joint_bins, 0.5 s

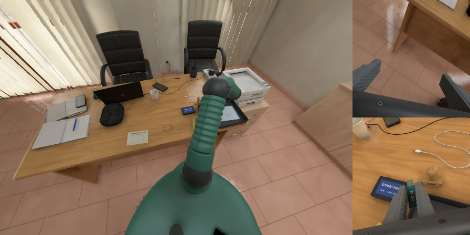R joints 70 44 -28 92 77 65 58, 240 -729 136, 68 -19 -71, -26 -96 0, 17. L joints 73 28 -3 106 49 75 58, 332 499 193, 63 -42 -66, -42 -89 17, 110. Torso joints 543. Base. Head -58 53. Camera 70 -64 772, 32 -51 -80, -85 -53 0

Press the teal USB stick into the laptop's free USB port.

129 131 128 125 128 129 129 0 128 125 128 131 128 127 127 255 128 126 115 135 128 128
